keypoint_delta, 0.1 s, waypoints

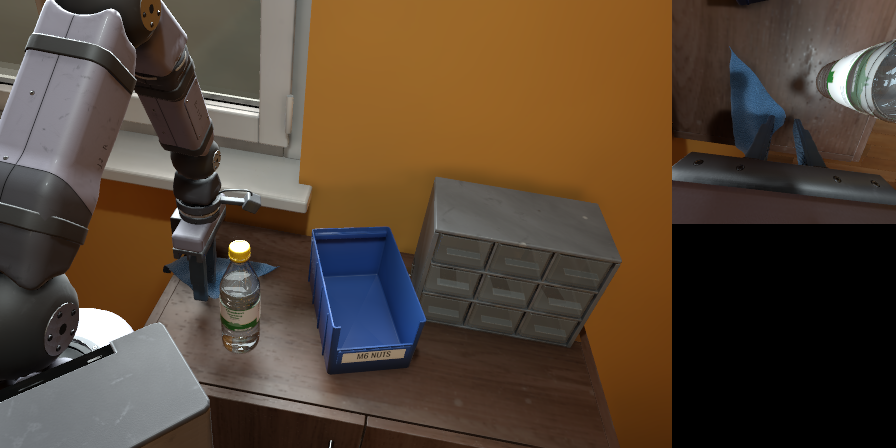R -165 701 672, 0 100 0, -13 0 -99, 35. Camera 738, 6 62 78, 99 -10 0

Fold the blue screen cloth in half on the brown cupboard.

R500520500500499500500499500
